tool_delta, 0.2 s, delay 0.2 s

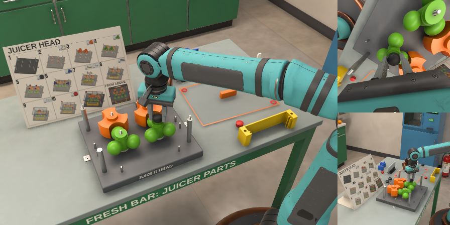R -46 761 795, -1 100 0, -98 -1 21, 33. Base. Camera 884, -1 68 73, 100 1 0

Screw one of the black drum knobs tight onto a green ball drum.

R501499499500500611494 B500500500
